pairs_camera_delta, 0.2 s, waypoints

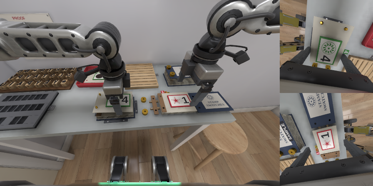R 172 -12 343, -1 67 75, 7 74 -66, 110. L -76 25 359, -1 66 75, -7 -75 66, 100. Base. Head 0 49. Camera 343, 0 -66 -75

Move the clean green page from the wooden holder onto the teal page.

R: position x=+0 y=+0 z=+0 | L: position x=+0 y=+9 z=+11 rotation rx=-0.1 ry=+0.2 rz=-0.1 grip=-4 | base forward=+0 left=+0 turn_left=+0.0 | head pan=-0.2 tilt=-0.1
